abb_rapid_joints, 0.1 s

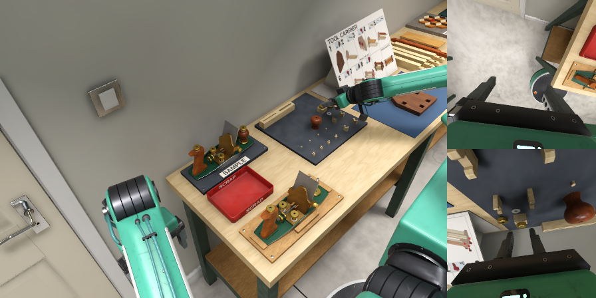R joints 115 74 -123 119 -136 50 -111, 636 -409 69, 77 -5 -63, 6 100 -1, 35. L joints 161 73 -139 98 110 -108 20, 463 527 260, 0 0 -100, 0 -100 0, 110. Torso joints 507. Base. Camera 90 627 894, 56 -46 -69, -69 -72 -9
T_ROB_R: MoveAbsJ [115.4,73.6,-123.5,118.5,-136.0,49.8,-111.2], vmax, fine, tool0;
T_ROB_R: g_MoveTo 34.6;
T_ROB_L: MoveAbsJ [161.3,72.9,-138.5,97.9,110.1,-108.5,20.1], vmax, fine, tool0;
T_ROB_L: g_MoveTo 110.0;
Set_torso [507.4];
Set_base [0.0,0.0,0.0];

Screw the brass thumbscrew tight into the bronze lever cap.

T_ROB_R: MoveAbsJ [115.0,73.5,-123.5,118.4,-136.5,49.6,-110.7], vmax, fine, tool0;
Set_base [-0.1,-0.1,0.0];
